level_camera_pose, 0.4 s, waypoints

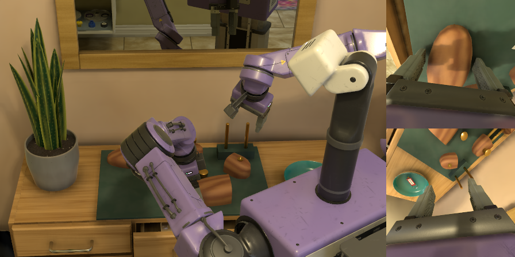R 167 911 1335, -3 93 38, -85 -22 48, 66. L 39 1142 1312, 26 97 3, -12 0 99, 94. Base. Camera 1173, 2 58 82, 100 -3 0
R542728584497593538415478548066 L510785578526597503488500599094 B500500500

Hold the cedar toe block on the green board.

L510787578526597503488500599094
